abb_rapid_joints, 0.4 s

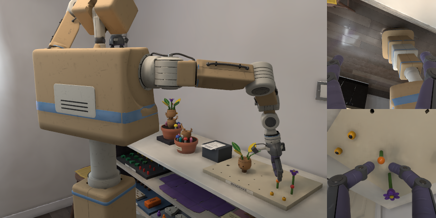R joints 88 60 -122 71 -55 -2 81, 386 -582 75, 8 -19 -98, 92 39 0, 23, tips 0 -20 146, 0 19 147. L joints 152 4 -145 70 -83 71 -143, 403 244 505, 0 0 -100, 0 -100 0, 126, tips 0 75 146, 0 -74 147. Torso joints 588. Base. Camera -736 -706 565, 84 50 -20, 51 -86 -1
T_ROB_R: MoveAbsJ [87.7,60.0,-121.9,70.6,-55.0,-2.4,81.2], vmax, fine, tool0;
T_ROB_R: g_MoveTo 22.8;
T_ROB_R: Set_thumb [0.0,-20.0,145.8];
T_ROB_R: Set_index [0.0,19.5,146.6];
T_ROB_L: MoveAbsJ [151.6,4.3,-145.2,69.9,-83.3,70.7,-143.1], vmax, fine, tool0;
T_ROB_L: g_MoveTo 126.1;
T_ROB_L: Set_thumb [0.0,74.5,146.0];
T_ROB_L: Set_index [0.0,-74.1,146.5];
Set_torso [588.1];
Set_base [0.0,0.0,0.0];

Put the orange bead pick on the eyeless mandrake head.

T_ROB_R: MoveAbsJ [82.9,57.9,-121.6,66.9,-51.1,-1.6,81.0], vmax, fine, tool0;
T_ROB_R: Set_index [0.0,19.6,146.5];
